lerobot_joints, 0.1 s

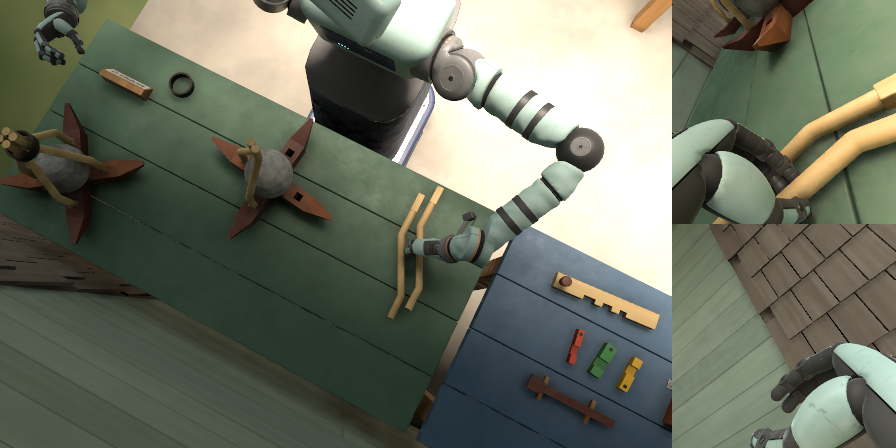R joints 95 122 -87 94 37 62 115, 511 -452 402, 31 94 11, 81 -32 48, 27, tips 13 20 105, 18 59 105, 3 59 105. L joints 63 103 -63 110 -63 50 108, 475 346 25, 0 0 -100, -44 90 0, 13, tips 12 -26 105, 18 -51 106, 3 -52 105. Torso joints 123. Base. Camera 715 244 1370, -15 -8 -99, -46 89 -1
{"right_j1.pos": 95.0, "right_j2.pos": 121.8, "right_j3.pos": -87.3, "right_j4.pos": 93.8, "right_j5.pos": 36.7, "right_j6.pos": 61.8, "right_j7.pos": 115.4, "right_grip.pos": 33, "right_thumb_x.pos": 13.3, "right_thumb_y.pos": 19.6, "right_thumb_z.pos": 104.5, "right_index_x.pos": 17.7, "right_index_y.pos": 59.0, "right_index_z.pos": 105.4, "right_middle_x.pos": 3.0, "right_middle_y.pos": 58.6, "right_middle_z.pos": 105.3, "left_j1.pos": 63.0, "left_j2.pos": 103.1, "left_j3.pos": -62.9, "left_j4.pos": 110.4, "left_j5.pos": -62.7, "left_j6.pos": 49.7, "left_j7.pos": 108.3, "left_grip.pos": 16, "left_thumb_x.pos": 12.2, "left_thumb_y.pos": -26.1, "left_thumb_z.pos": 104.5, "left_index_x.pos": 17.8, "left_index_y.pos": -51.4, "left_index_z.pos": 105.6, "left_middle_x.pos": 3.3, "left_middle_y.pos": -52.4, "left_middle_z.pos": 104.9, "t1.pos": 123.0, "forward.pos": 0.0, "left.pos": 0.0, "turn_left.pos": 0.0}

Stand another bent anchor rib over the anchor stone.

{"right_j1.pos": 95.0, "right_j2.pos": 121.8, "right_j3.pos": -87.3, "right_j4.pos": 93.8, "right_j5.pos": 36.6, "right_j6.pos": 61.8, "right_j7.pos": 115.3, "right_grip.pos": 33, "right_thumb_x.pos": 13.2, "right_thumb_y.pos": 19.7, "right_thumb_z.pos": 104.5, "right_index_x.pos": 17.6, "right_index_y.pos": 59.3, "right_index_z.pos": 105.5, "right_middle_x.pos": 3.0, "right_middle_y.pos": 58.6, "right_middle_z.pos": 105.3, "left_j1.pos": 64.8, "left_j2.pos": 104.9, "left_j3.pos": -61.2, "left_j4.pos": 110.9, "left_j5.pos": -62.8, "left_j6.pos": 53.1, "left_j7.pos": 109.0, "left_grip.pos": 0, "left_thumb_x.pos": 13.3, "left_thumb_y.pos": -38.0, "left_thumb_z.pos": 100.9, "left_index_x.pos": 17.4, "left_index_y.pos": -43.5, "left_index_z.pos": 103.2, "left_middle_x.pos": 3.4, "left_middle_y.pos": -48.9, "left_middle_z.pos": 103.7, "t1.pos": 123.1, "forward.pos": 0.0, "left.pos": -0.2, "turn_left.pos": 0.0}
